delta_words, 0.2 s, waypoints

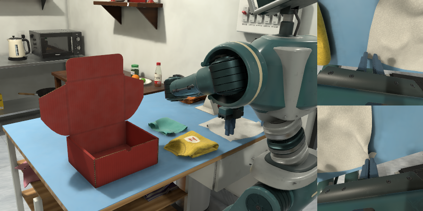R 524 538 1296, 4 100 -4, 84 -1 54, 2. L 331 537 1186, 2 100 -6, 84 1 54, 16. Base. Camera 570, 1 33 94, 100 -3 0

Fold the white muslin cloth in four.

R right 0 open 3 L right 3 down 2 near 2 tipaway 2 cw 2 tipleft 1 open 17 B500500500
